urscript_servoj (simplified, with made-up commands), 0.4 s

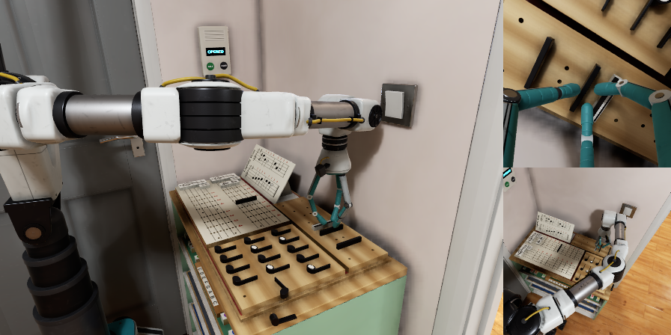R joints 94 34 -99 50 -85 82 104, 713 -261 836, 0 0 -100, -5 100 0, 20, tips 0 -16 199, 14 8 200, -14 8 199. Torso joints 299. Base. Camera 280 -841 1249, 33 88 -34, 93 -37 -5
servoj([1.6341, 0.5862, -1.7314, 0.8786, -1.4790, 1.4355, 1.8065])
rq_move(226)
set_thumb([0.000, -0.016, 0.199])
set_index([0.014, 0.008, 0.200])
set_middle([-0.014, 0.008, 0.199])
set_torso([0.299])
set_base([0.000, 0.000, 0.0000])

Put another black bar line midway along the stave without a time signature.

servoj([1.6061, 0.5826, -1.7337, 0.8706, -1.4844, 1.4079, 1.8034])
set_base([0.000, 0.000, -0.0002])
